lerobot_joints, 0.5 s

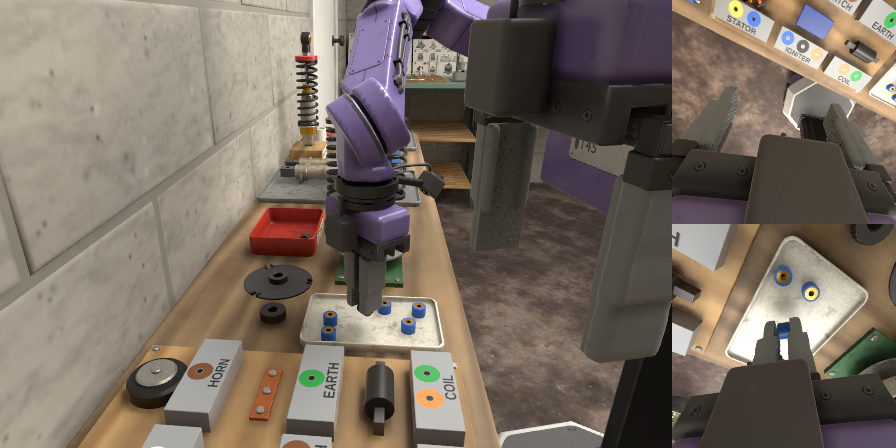R joints 115 5 59 89 -40 -76 64, 471 34 48, 0 0 -100, 45 -89 0, 13. L joints 155 60 40 106 -23 -114 71, 451 330 240, 0 0 -100, 0 -100 0, 94. Torso joints 603. Base. Camera 592 517 352, -16 -91 -38, -98 18 -1
{"right_j1.pos": 115.1, "right_j2.pos": 5.2, "right_j3.pos": 58.7, "right_j4.pos": 88.8, "right_j5.pos": -40.1, "right_j6.pos": -76.2, "right_j7.pos": 64.5, "right_grip.pos": 14, "left_j1.pos": 155.5, "left_j2.pos": 60.0, "left_j3.pos": 39.9, "left_j4.pos": 105.7, "left_j5.pos": -23.1, "left_j6.pos": -114.5, "left_j7.pos": 70.7, "left_grip.pos": 100, "t1.pos": 602.7, "forward.pos": 0.0, "left.pos": 0.0, "turn_left.pos": 0.0}

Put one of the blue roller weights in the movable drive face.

{"right_j1.pos": 134.8, "right_j2.pos": 17.9, "right_j3.pos": 48.4, "right_j4.pos": 101.2, "right_j5.pos": -23.1, "right_j6.pos": -83.4, "right_j7.pos": 95.7, "right_grip.pos": 9, "left_j1.pos": 155.6, "left_j2.pos": 60.0, "left_j3.pos": 39.9, "left_j4.pos": 105.7, "left_j5.pos": -23.0, "left_j6.pos": -114.6, "left_j7.pos": 70.7, "left_grip.pos": 100, "t1.pos": 602.2, "forward.pos": 0.0, "left.pos": 0.0, "turn_left.pos": 0.0}
